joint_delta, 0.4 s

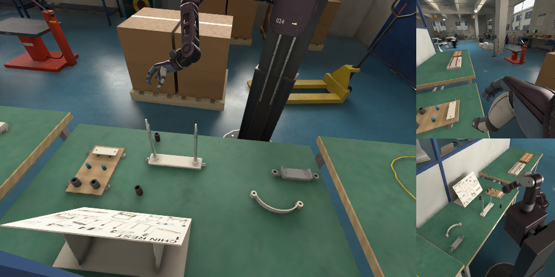R joints 94 42 -136 83 -139 68 4, 601 -382 313, 66 -11 -74, -16 -99 0, 42, tips 12 12 104, 20 67 106, 5 66 105, -8 34 55, -18 32 50. Torso joints 843. Base. Camera 1111 145 741, -61 -30 -73, -49 87 6

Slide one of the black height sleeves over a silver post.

R494497501494498497503501t500500500i500500500m500500500r500500499l500500500 T458
